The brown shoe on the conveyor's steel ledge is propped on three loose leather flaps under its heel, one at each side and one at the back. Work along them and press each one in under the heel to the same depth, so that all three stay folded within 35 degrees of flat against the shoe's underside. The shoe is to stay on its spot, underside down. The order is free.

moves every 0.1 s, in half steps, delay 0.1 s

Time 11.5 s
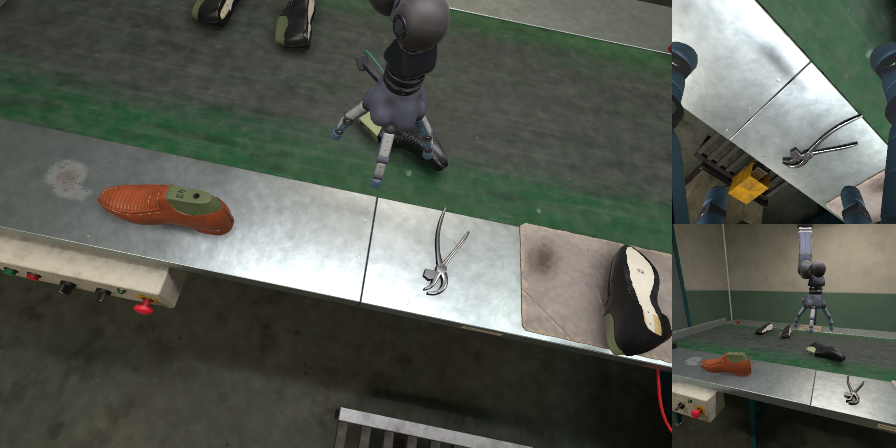C564 R539646361500600500598500482150t500414647i586500647m500586647r414500647e527574425

hold
B500504500
B500516500
B500531499
B500545499
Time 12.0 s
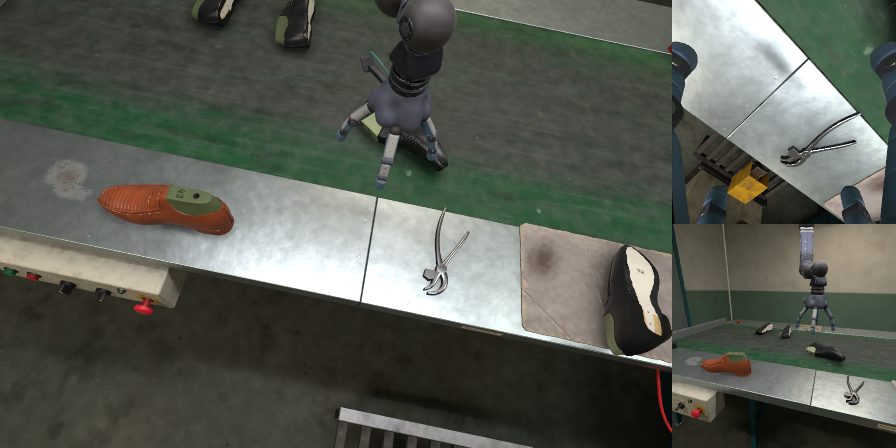C564 R542646360500600500598500482150t500414647i586500647m500586647r414500647e529574425

B500554499
B500557499
B500555499
B500548499
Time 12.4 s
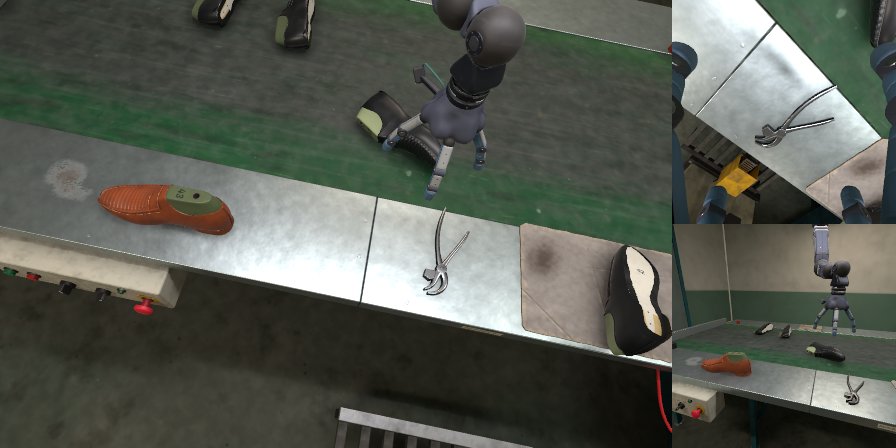C564 R565646356500600500598500482150t500414647i586500647m500586647r414500647e551574421

B500537499
B500522500
hold
hold
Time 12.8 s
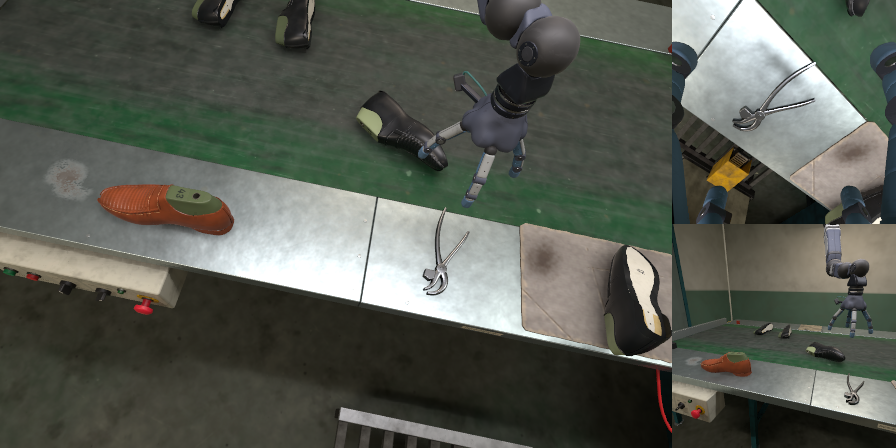C564 R579646353500600500598500481150t500414647i586500647m500586647r414500647e567574418

R494498485495512498500t500501500 B500500500
R492494468491526496500t500504500i496500500m500496500r504500500
R484488449486540494500t500507500i493500500m500493500r507500500
R473486437480552492500t500510500i490500500m500490500r510500500
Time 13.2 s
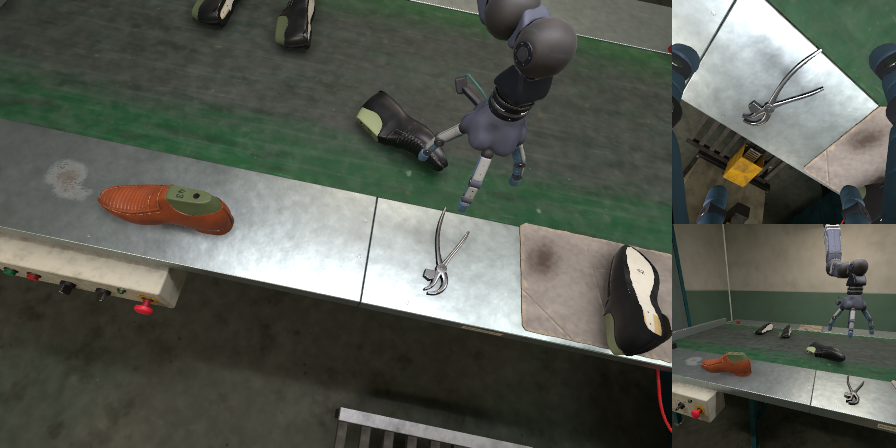C564 R578645348502600495595497469150t500417647i583500647m500583647r417500647e567574417

R466482432476556493500t500510500i490500500m500490500r510500500
R457478432476556493500t500509500i489500500m500489500r511500500
R450476436476556493500t500506500i490500500m500490500r510500500
R444476437474556494500t500505500i496500500m500496500r504500500
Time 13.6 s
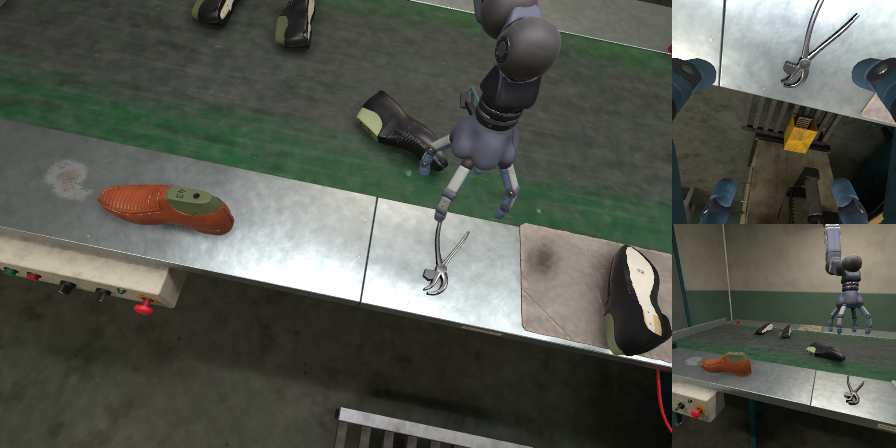C564 R570641333502597478574483434126t500429647i571500647m500571647r429500647e566572414

R438474443475556495500t500505500i496500500m500496500r504500500
R431470446475556495500t500498500i495500500m500495500r505500500
R424468452473556496500t500507501i481500500m500481500r519500500
R417468460474558498500t500499500i499500500m500499500r501500500
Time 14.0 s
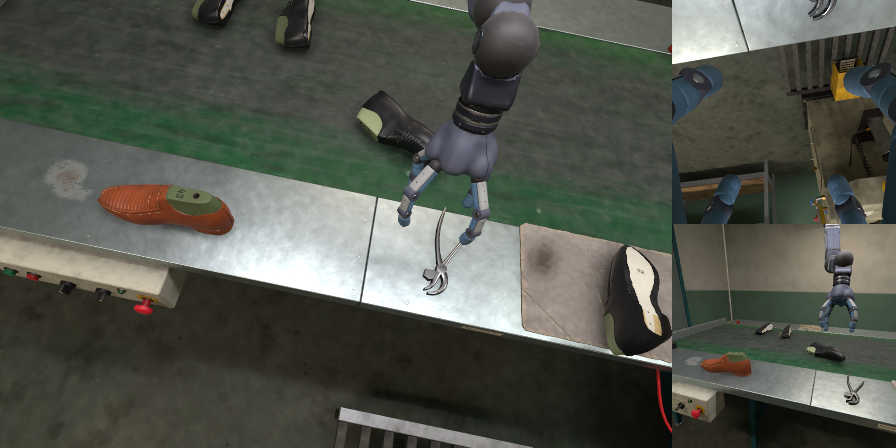C564 R553634319491591459535464413113t500432647i561500647m500561647r439500647e563570411

R412466467474556498500t500503499
R411462473473556501500
R406460482473556501500
R403460488471556502500
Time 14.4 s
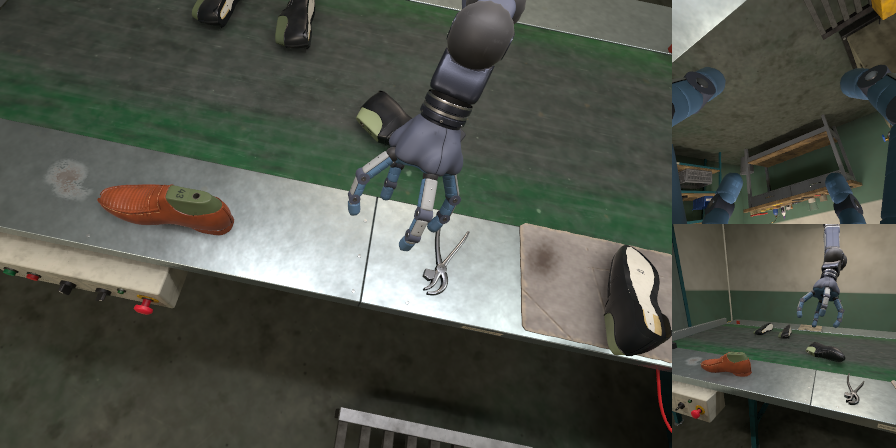C564 R535626313475583450502449414113t500435646i564500647m500564647r436500647e562569410

R398458500472556503500
R402456507473556505500
R400452517472556506500
R401452530472554508500
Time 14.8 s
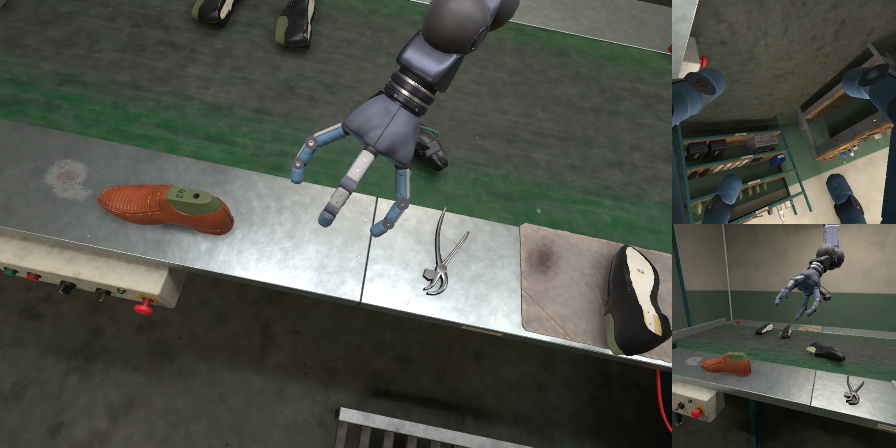C564 R513617314452572449470432433113t500436646i564500647m500564647r436500647e560567407

R404452540473554510500
R406450545472556511500
R412450556473556512500
R418448567474554514500
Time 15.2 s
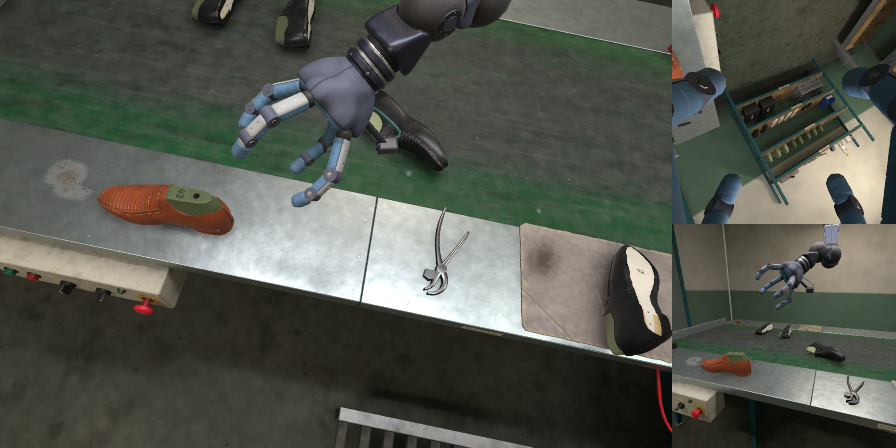C564 R491606323429558460453419466113t500436646i564500647m500564647r436500647e558565405

R426448574474552516500
R432450577476550515500
R449458566482542514500
R466470550488530511500
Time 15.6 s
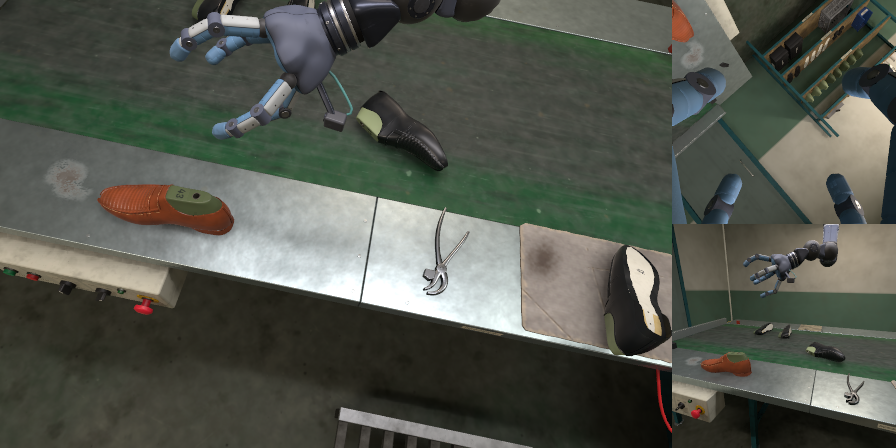C564 R475594340412544480455411499113t500436646i564500647m500564647r436500647e556563404

R485484526494516506500
hold
R502498499501502502500
hold
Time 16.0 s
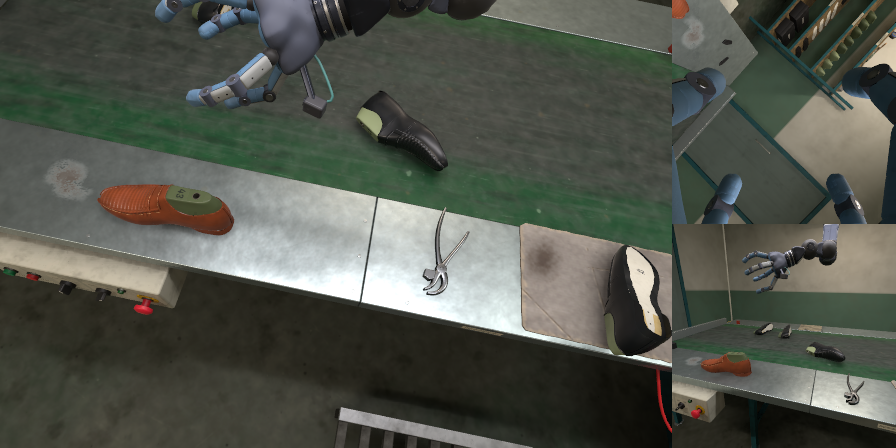C564 R472591345409540488459409507113t500436646i564500647m500564647r436500647e555561402

R502502499500500500500
R500502500
R500504500
R500510500e501510502
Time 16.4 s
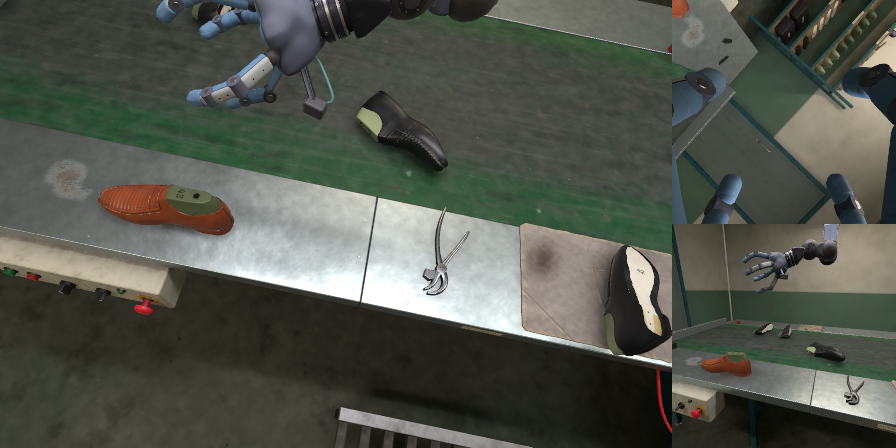C564 R472592345409540488459409508113t500436646i564500647m500564647r436500647e555561402

R500516500e500520500
R500522500e500526500
R500526500e500528500
R500534500e500534500
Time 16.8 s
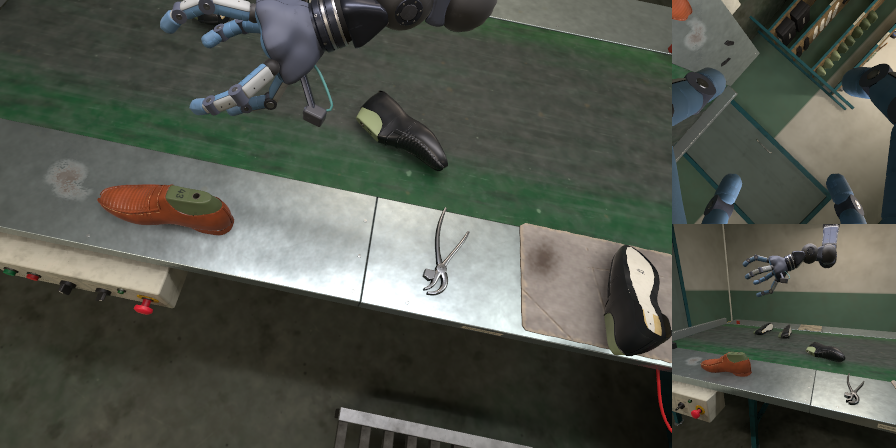C564 R472595345409540488459409508113t500436646i564500647m500564647r436500647e555565402

R500542500e500540500
R500546500e500544500
R500550500e501544502
R500550500e500542500
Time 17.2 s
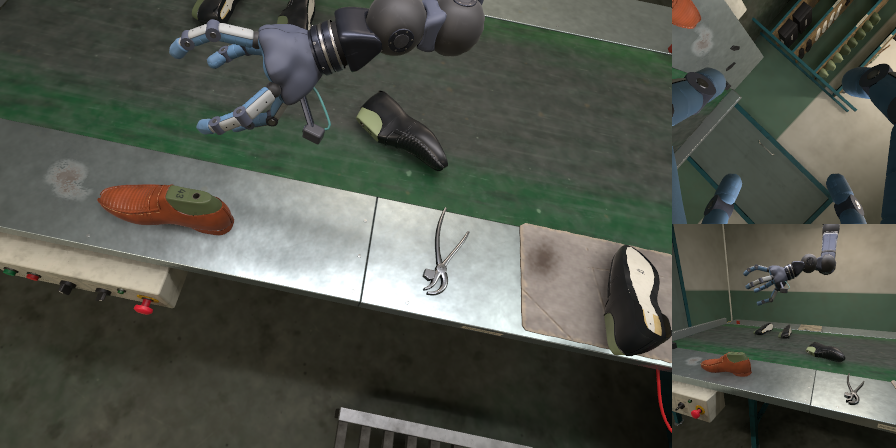C564 R472606345409540488459409508113t500436646i564500647m500564647r436500647e555576402

R500548500e500542500
R500542500e500542500
R500540500e500542500
R500540500e500542500
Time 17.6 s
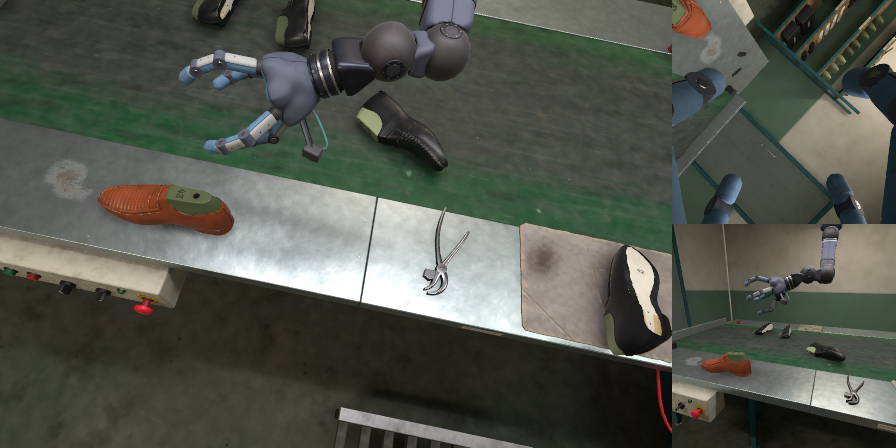C564 R472616345409540488459409508113t500436646i564500647m500564647r436500647e555585402

R500542500e500542500
R500542500e500542500
R500544500e500542500
R500542500e500542500
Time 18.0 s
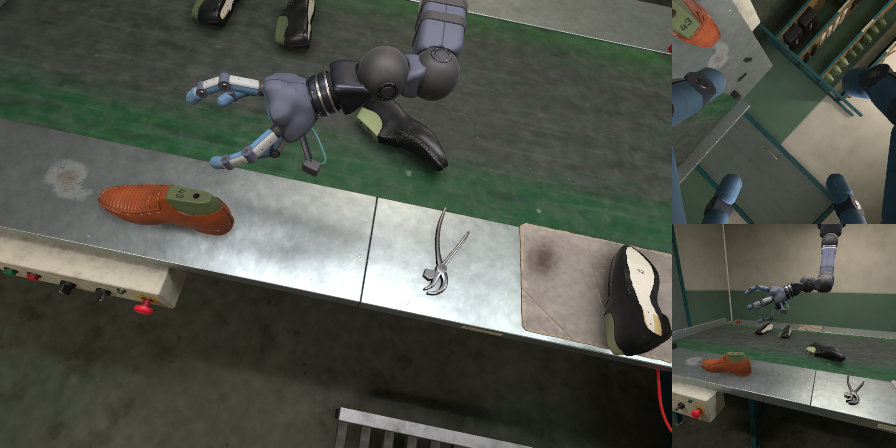C564 R472624345409540488459409508113t500436646i564500647m500564647r436500647e555592402

R500542500e500542500
R500540500e500542500
R500540500e500542500
R500542500e500542500
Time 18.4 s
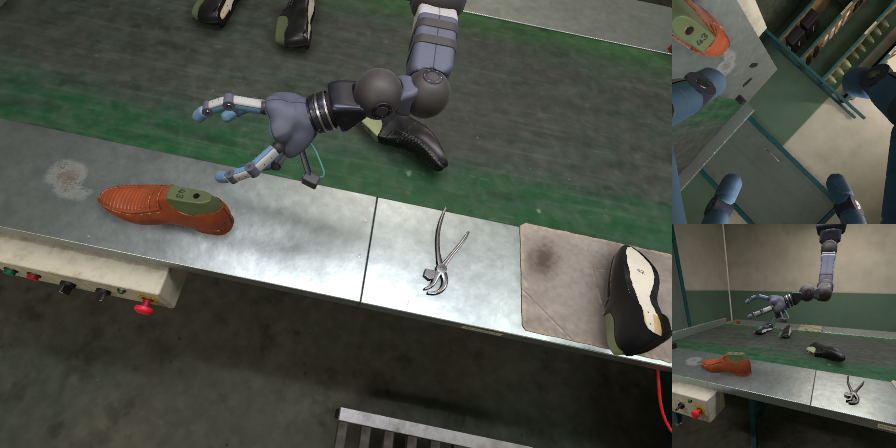C564 R472634345409540488459409508113t500436646i564500647m500564647r436500647e555603402

R500542500e500542500
R500540500e500542500
R500542500e500542500
R500542500e500542500
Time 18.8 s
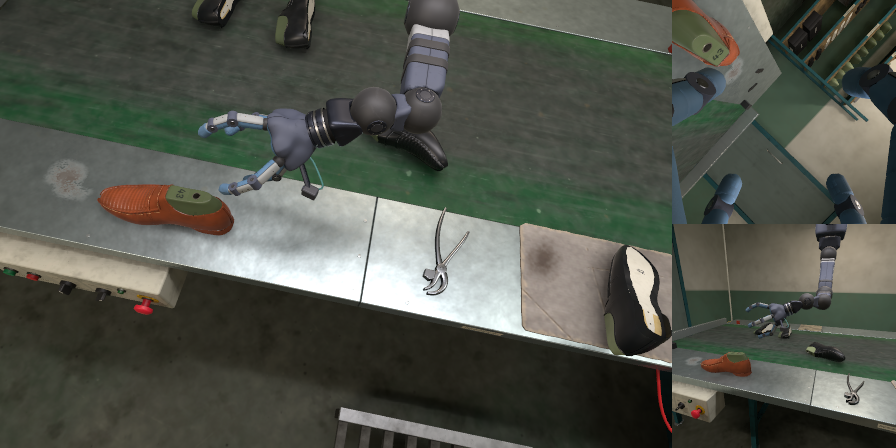C564 R472642345409540488459409508113t500436646i564500647m500564647r436500647e555610402

R500540500e500542500
R500542500e500542500
R500542500e500542500
R500544500e500542500
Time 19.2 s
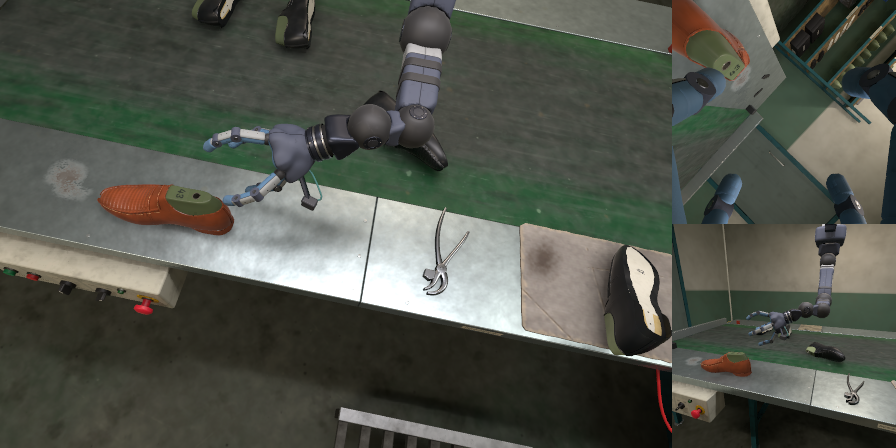C564 R472652345409540488459409507113t500436646i564500647m500564647r436500647e555619402

R500542500e500542500
R500542500e500542500
R500542500e500542500
R500542500e500542500
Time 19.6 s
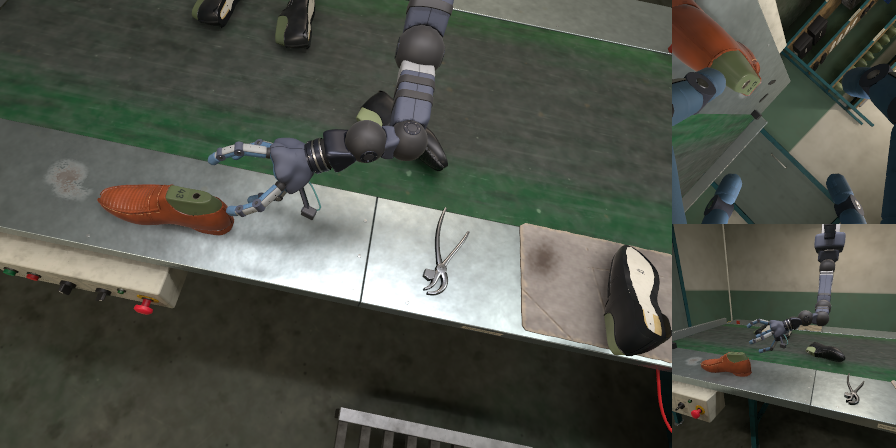C564 R472661345409540488459409507113t500436646i564500647m500564647r436500647e555628402

R500542500e500542500
R500540500e500542500
R500542500e500542500
R500540500e500542500
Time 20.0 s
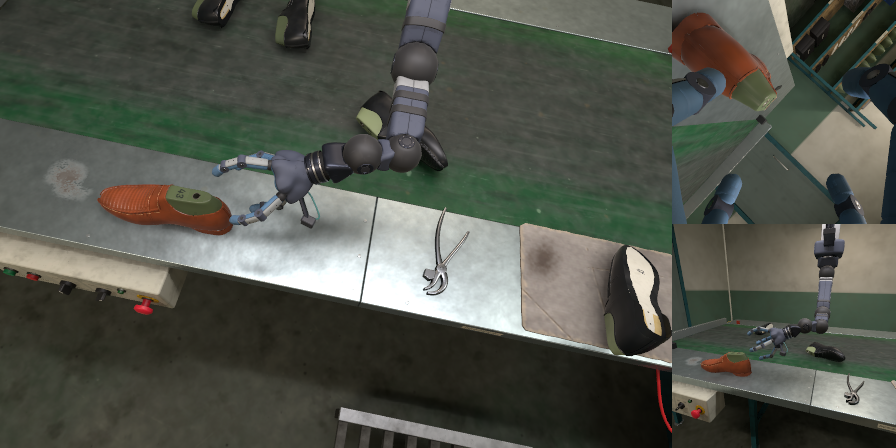C564 R472671345409540488459409508113t500436646i564500647m500564647r436500647e555640402

R500542500e500542500
R500542500e500542500
R500542500e500542500
R500542500e500542500
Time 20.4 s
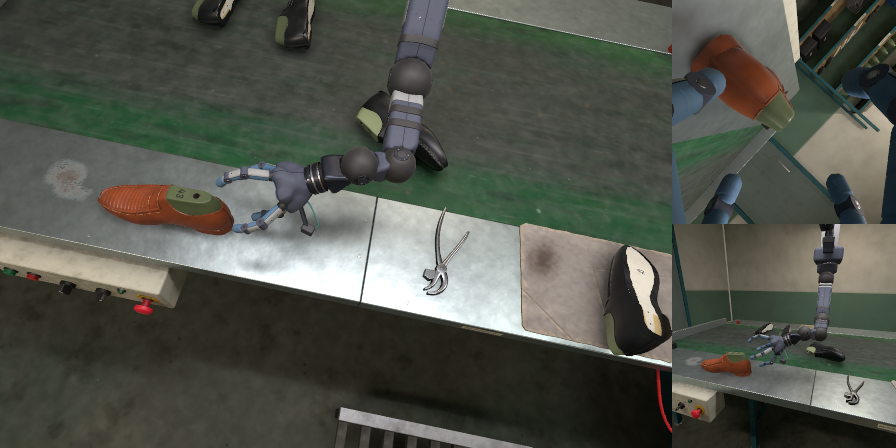C564 R472679345409540488459409508113t500436646i564500647m500564647r436500647e555647402

R500542500e500542500
R500536500e500542500
R500530500e500542500
R500526500e500534500
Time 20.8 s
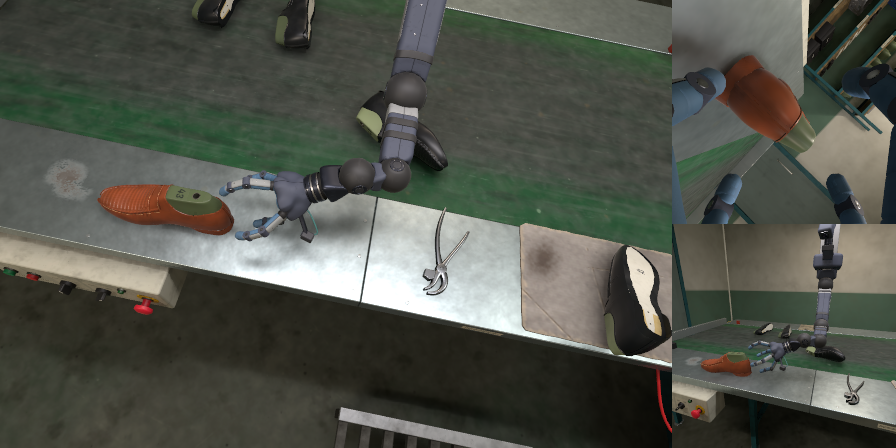C564 R472688345409540488459409508113t500436646i564500647m500564647r436500647e555656402

R500520500e500522500
R500512500e500512500
hold
hold
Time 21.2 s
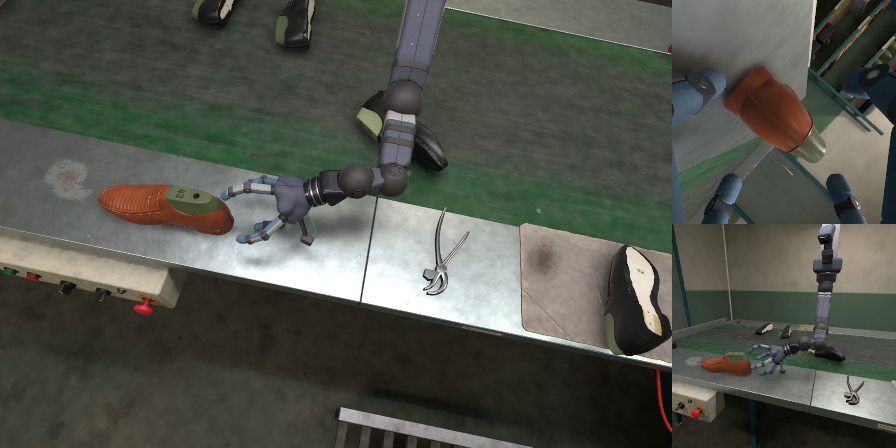C564 R472691345409540488459409508113t500436646i564500647m500564647r436500647e555662402

hold
hold
R480502501499496507500
R461504503499492514500
R454506507500494513500
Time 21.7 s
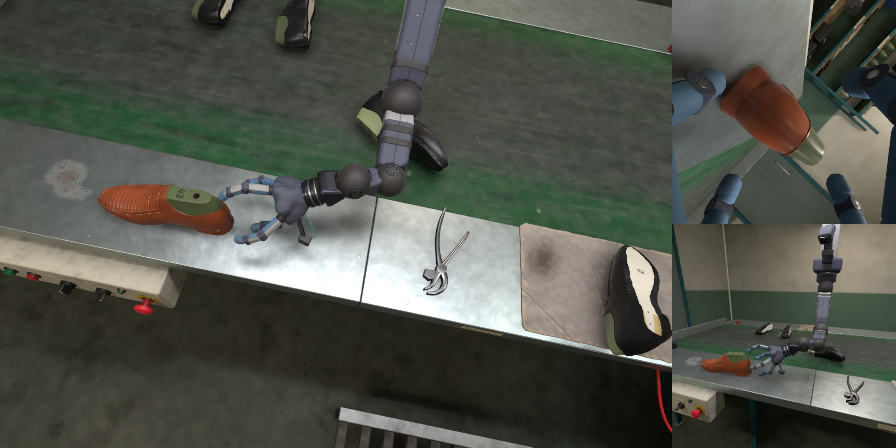C564 R469691345408537486462408507113t500436646i564500647m500564647r436500647e554662403

R462510505501498511500
R474508502500498509500
R484504504500498509500
R488502504502498508500
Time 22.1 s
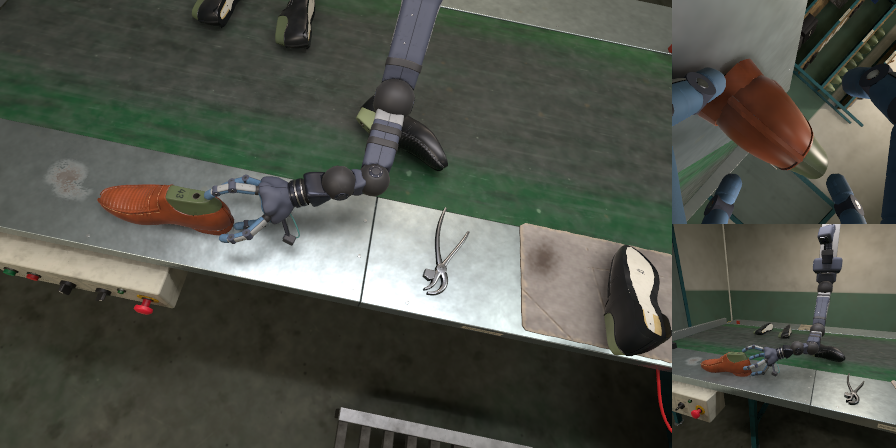C564 R461692346406529485469405506113t500436646i564500647m500564647r436500647e551663405

R488500502501500506500
R488500502500500509500
R488500502500498509500
R486500503502498508500t500500501
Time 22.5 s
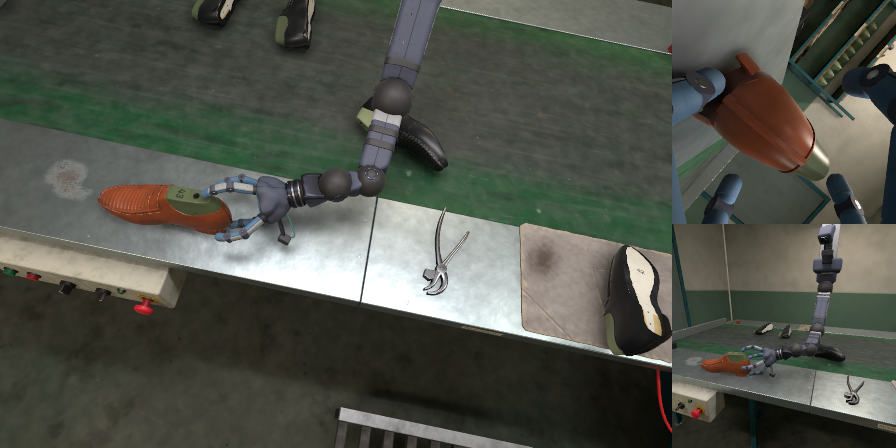C564 R459692347404524484475403505113t500435646i564500647m500564647r436500647e550663405

R484500504501500506500t500501501i499500500m500499500r501500500
R490500503502500508500i496500500m500496500r504500500
R501502502501500511500i492500500m500492500r508500500
R504504500i490500500m500490500r510500500
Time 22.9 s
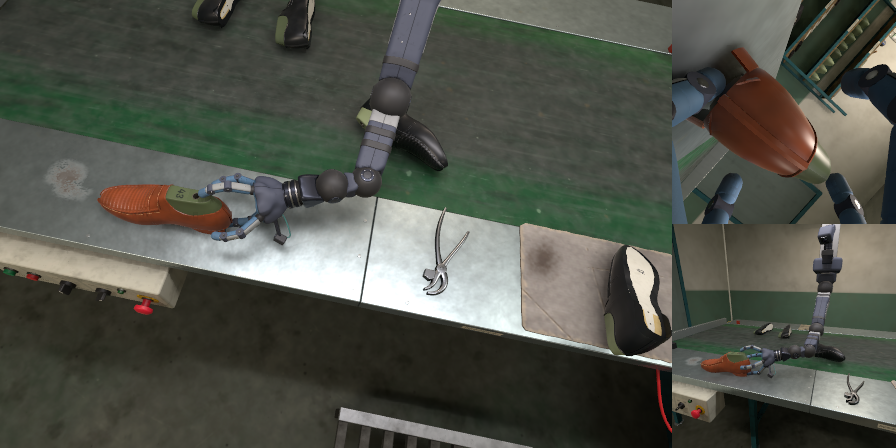C564 R458692347403518484481402504109t500436647i561500647m500561647r439500647e549662404

R500504500i489500500m500489500r511500500
Rt500502500i498500500m500498500r502500500
Rt500511500i489500499m500488499r511500499
Rt500522498i476500495m500474495r524500495
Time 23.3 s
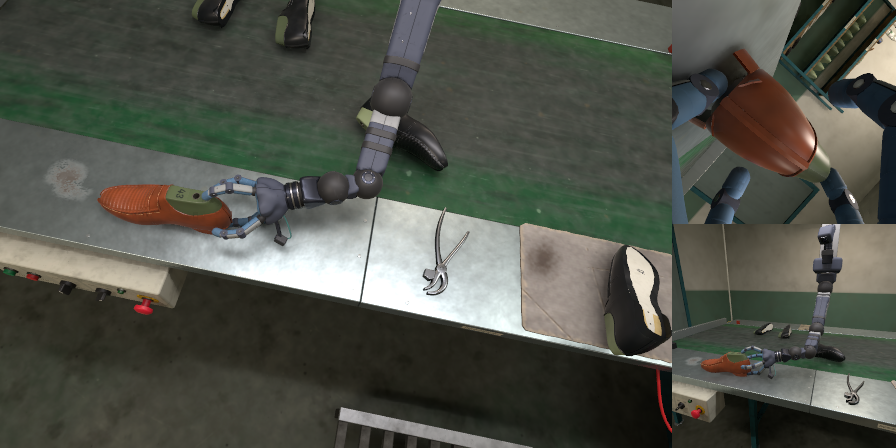C564 R458693347403518484481402503102t500437647i553500647m500555647r447500647e549662404

Rt500528496i466500491m500463491r534500491
Rt500523496m500463490
Rt500530493i480500493m500458488r520500493
Rt500527495i494500499m499464491r514500496
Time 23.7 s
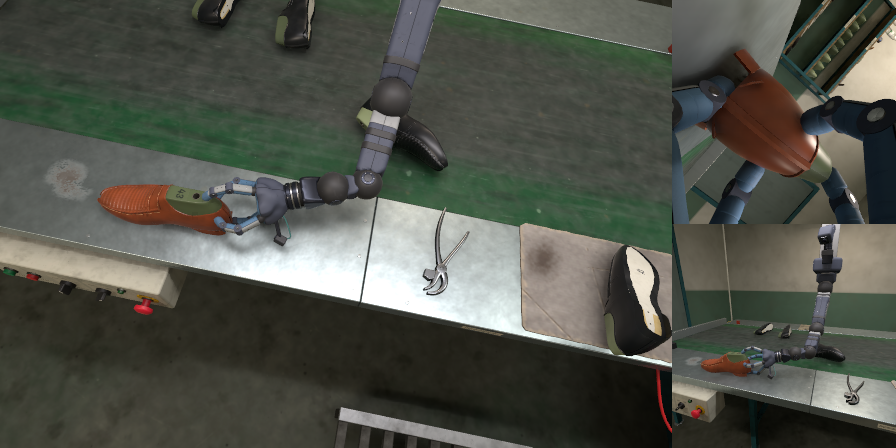C564 R458693347403518484482402504094t500443647i527500641m501553647r466500643e549662404

Rt500523496i499500501m498469493r510500498
Rt500520497i502500502m498473495r506501499
Rt500514498i502500501m499481497r503500499
R502500499t500505500i500500499m500493500r501500500
Rt500500501i499500499m501500500r500500499
R503498501t500499500i499500499m500501500r499500500
Ri500500499
Ri501500500m500501500r499500500
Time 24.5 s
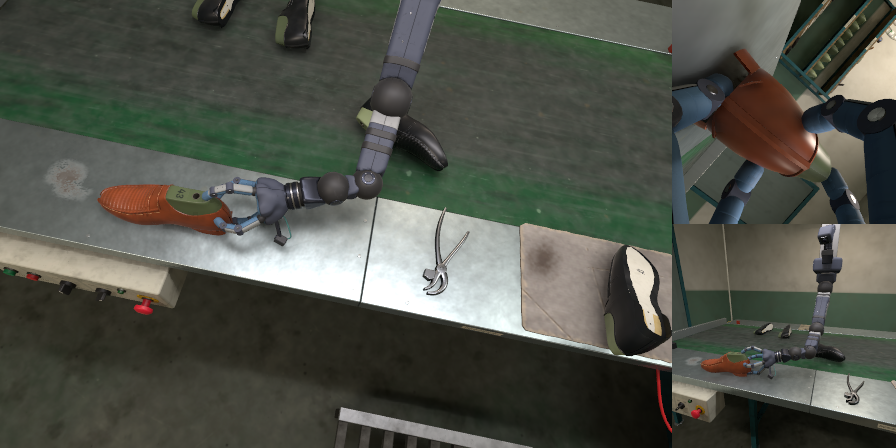C564 R458693347403517484482402504098t500441647i528500642m501555647r465500644e549662404

R502498499t500498500i503500500m500503500r497500500
R506498499t500494500i511500502m500506500r490500501
R512494498t500490499i520500504m499509500r482500502
R520492496499500498500t500488499i527500504m499511500r476500502
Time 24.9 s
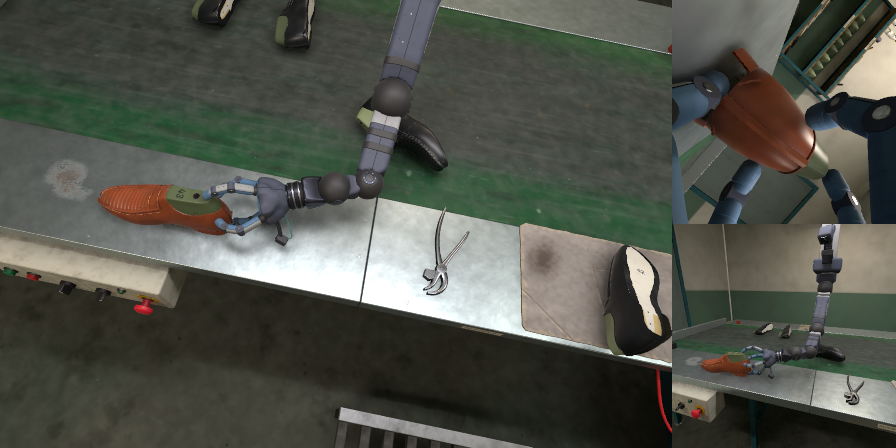C564 R459692347403517484482402504106t500437647i534500643m501559647r460500644e549662404

R525488496495500496500t500488500i528500503m499511500r476500502
R525478496491500491500t500489500i525500501m500511500r480500501
R519472497489500488500m500506500
R509478495488500486500
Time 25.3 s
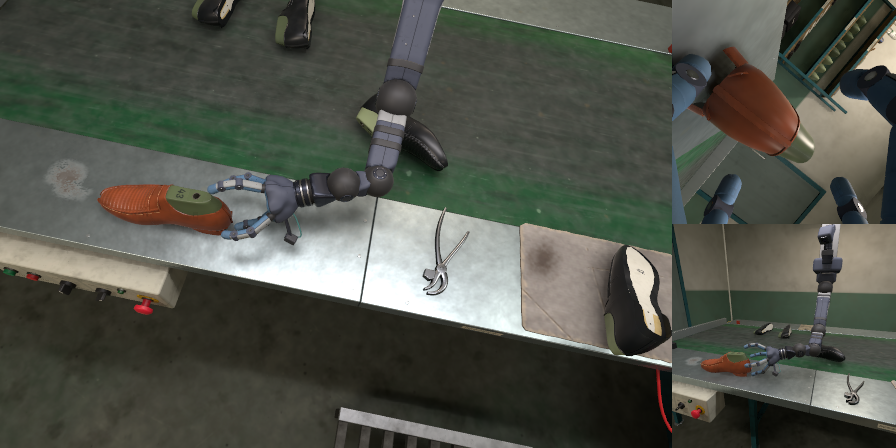C564 R464688346404522483476403509136t500421647i568500647m500573647r431500647e553665407

R499490494488500486500t500501500m500499500
R498496496491502491500t500503500
Rt500504500
Rt500503500
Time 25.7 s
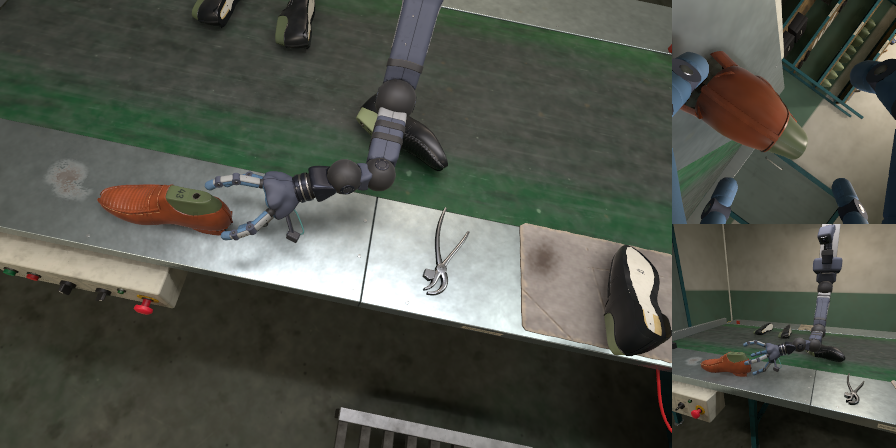C564 R464686345406528482470406516133t500423647i571500647m500572647r429500647e552665407

Rt500503500
R497500499498500501500t500503500
R492504493488500504500t500503500
R486508487478500505500
R477512487472500506500
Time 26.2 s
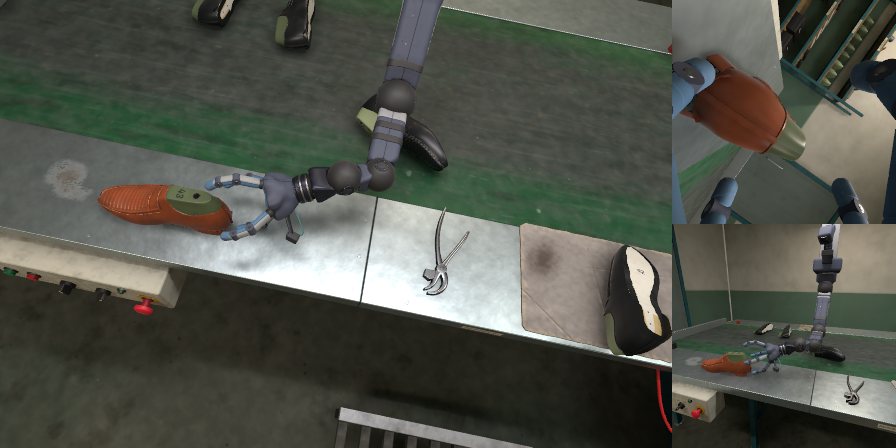C564 R464687344405526481471406519129t500427647i571500647m500572647r429500647e552665407

R472516490472500506500
R466520500472500506500
R464522505473498505500
R464522513480498504500
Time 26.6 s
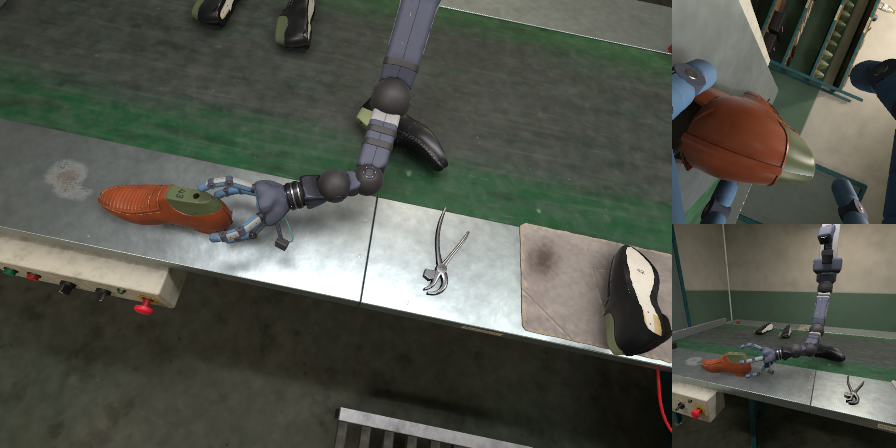C564 R457690343404516476476412541128t500428647i571500647m500572647r429500647e547664407

R466518513488498504500
R480506501509496504500
R495498491526496506500
R504496486534496509500
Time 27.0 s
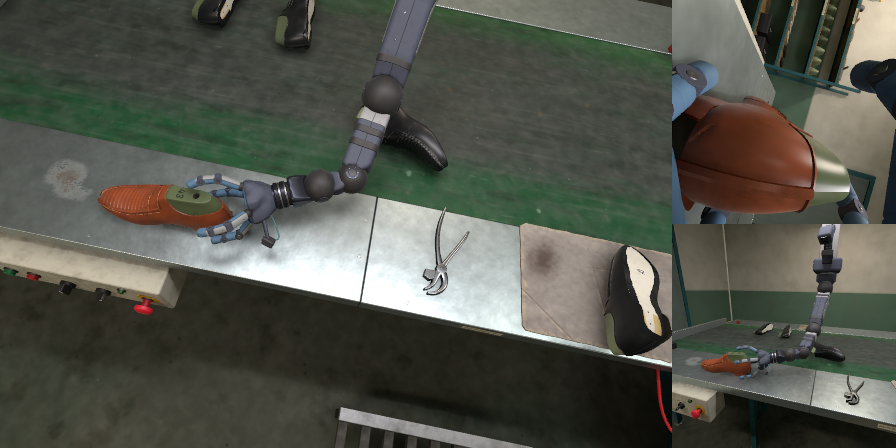C564 R451692344404512474478412542127t500430647i571500647m500572647r428500647e544663406

R505498488538494511500r501500500
R507498492540494511500r503500500
R506498494539496509500t500497499r505500501
R506500494534496509500r506500501
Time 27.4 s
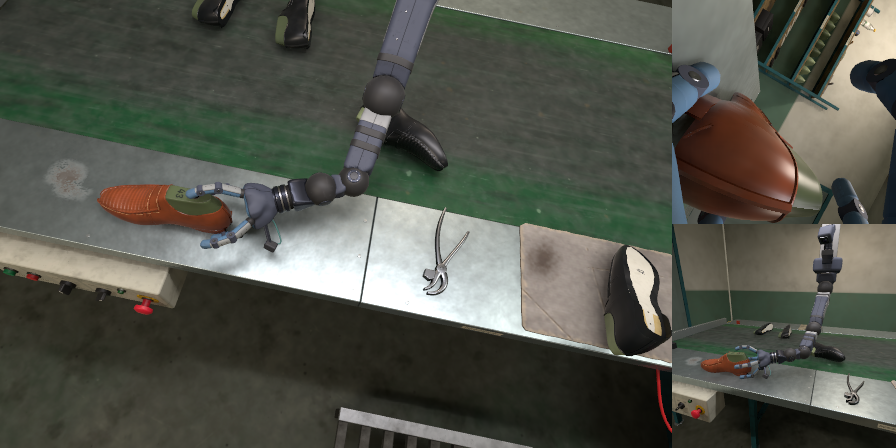C564 R452691341404512474483403520125t500431647i571500647m500572647r425500646e545661404

R509502495530496509500t500496499r507501501
R510504497528496506500r508501501
R512504496528496506500t500496499r509501502
R512504496527496504500t500495499
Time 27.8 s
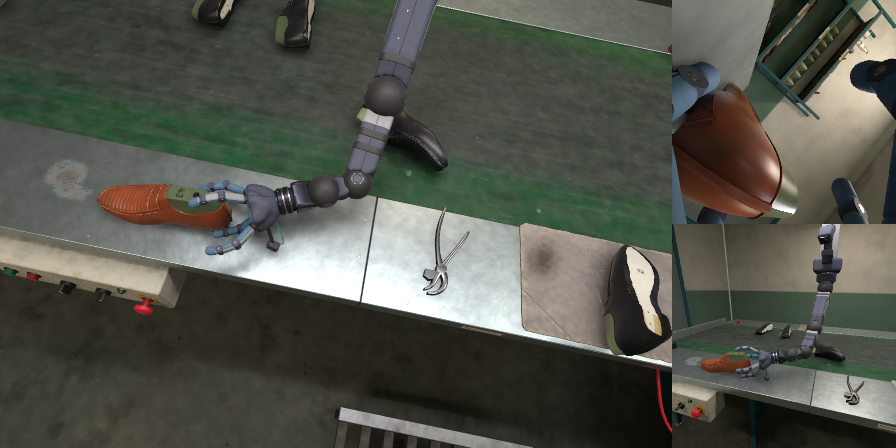C564 R454691339404512474488401498125t500431647i571500647m500572647r425499646e545659402

R512504496524496503500r509502502
R511504499521496500500t500495499r510502502
R509506500516498500500t500495499
R504504500509498500500t500494499r509502501
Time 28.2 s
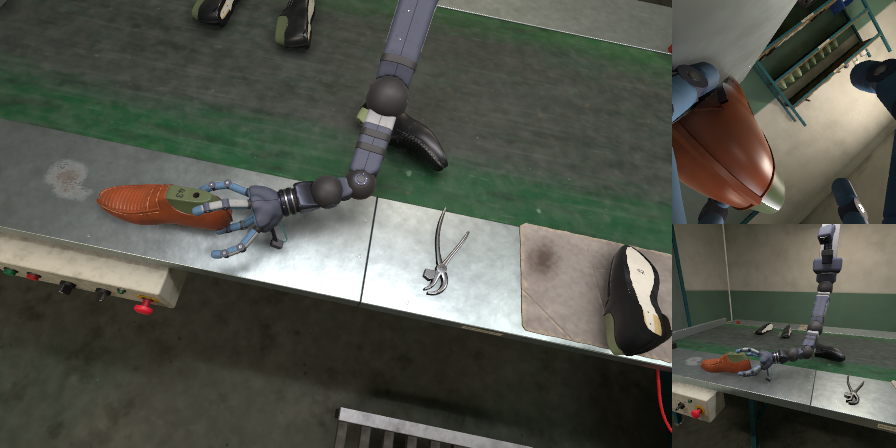C564 R456691339404514474491402481126t500430647i571500647m500572647r427499646e546660403

hold
hold
Rt500493499
Rt500492499r506502501
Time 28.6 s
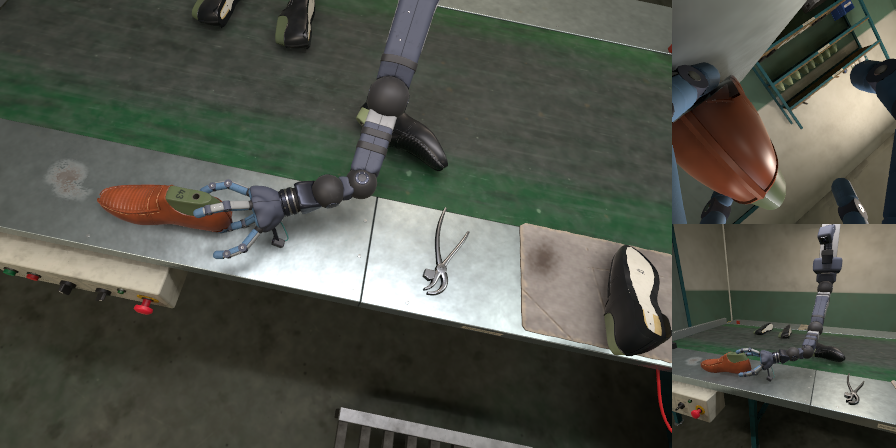C564 R456691339405515474491403478126t500431647i571500647m500572647r431500647e547660403

R500502504494502497500t500492498
R498500513481504494500r505502501
R498500517473504492500t500492498r504502500
R497502520470504491500r501500500
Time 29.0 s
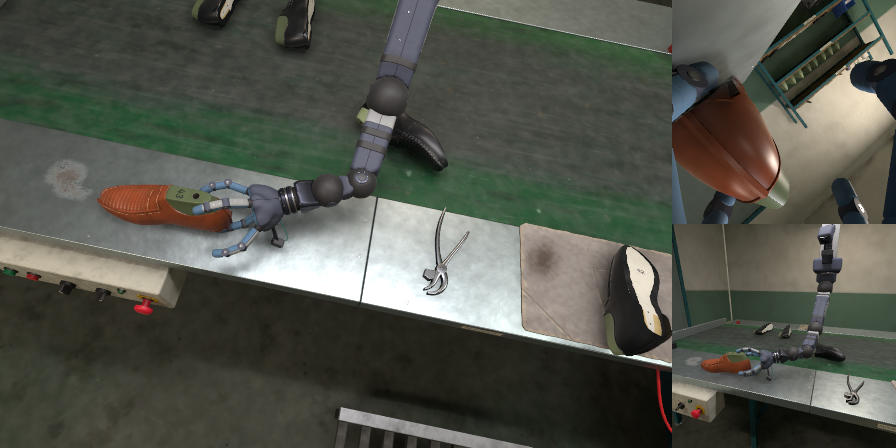C564 R456691340404515474488402487127t500429646i571500647m500572647r434502648e547663406

R497502520468504492500r497499500
R497502520468504492500t500495499r499498499
R497504520468504492500t500499500i496500500m500497500r503498499
R498506517470504491500t500501500i493500500m500493500r507499499
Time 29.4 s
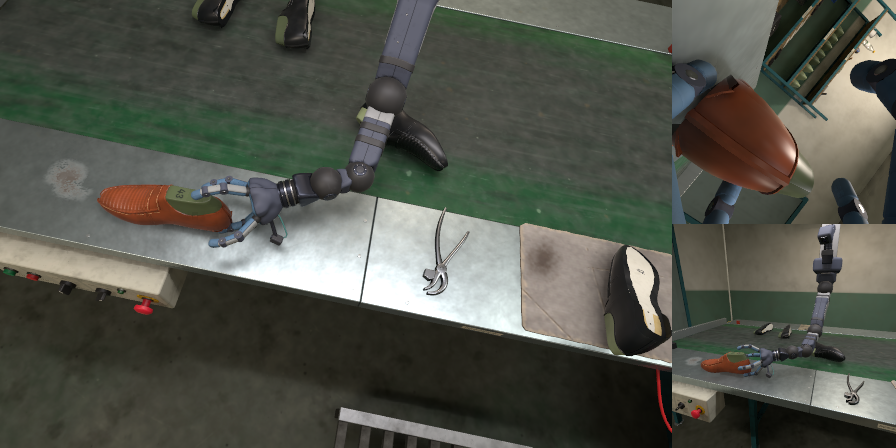C564 R455691344405515474482402510128t500429646i571500647m500572647r434501647e547667411

R499504512478504493500i490500500m500490500r509499500
R502502504t500499500i489500500m500489500r511500500
R504504498i488500500m500489500r512500500
R503506496i488500500m500489500r505500500
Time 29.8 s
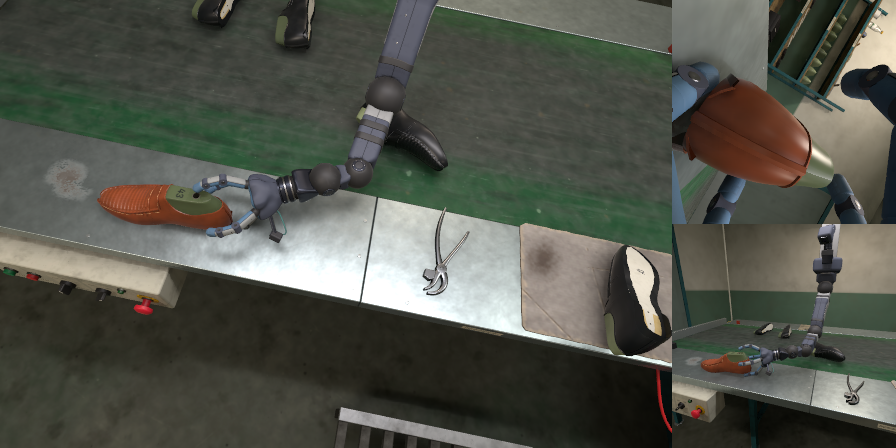C564 R454691346405515474479405522116t500431647i561500647m500563647r442500647e547668412

R503506496i495500500m500489500r505500500
R503506496i495500500m500495500r503500500
Rt500499500i498500500m500499500r502500500
R502504499t500514499i483500497m500484497r516500497
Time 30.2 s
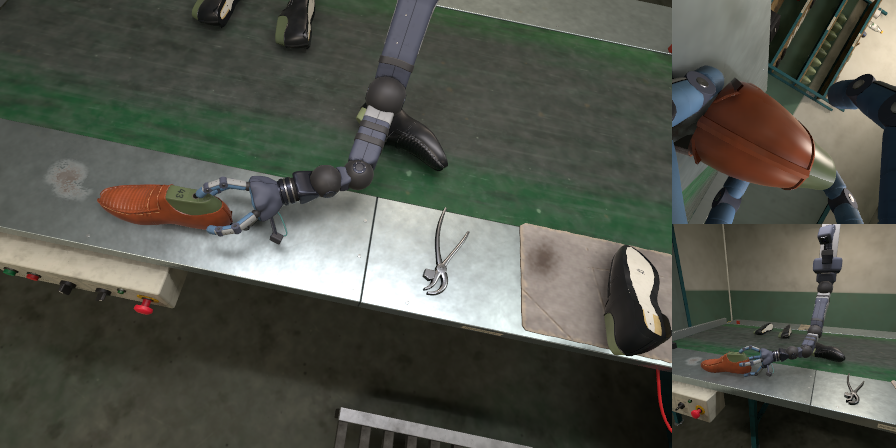C564 R455692346405514474480405522103t500434647i552500647m500553647r450500647e547668411

R502504499t500524498i470500493m500469493r529500493
Rt500530496i464500488m499459488r537499488
Ri476500492
Rt500525497i491500497m495462489r532498490
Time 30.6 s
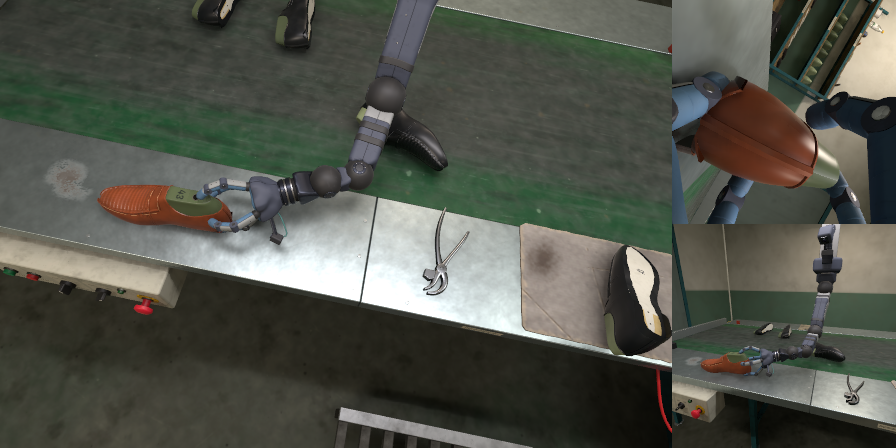C564 R455693346404515474479405522097t500439647i527500641m503552646r455501646e547668411

Rt500523498i494500499m495465491r528497492
Rt500521498i496500500m494468492r525496493
Rt500519499i498500500m494469493r523496494
Rm493471493r522496494
Rt500518499i499501500r521496495
Rt500516499m497474495r519497496
Rt500507500m497488499r509498499
R502500499t500499500i500499500m501500500r501500500
R502498499m500501500r499500500
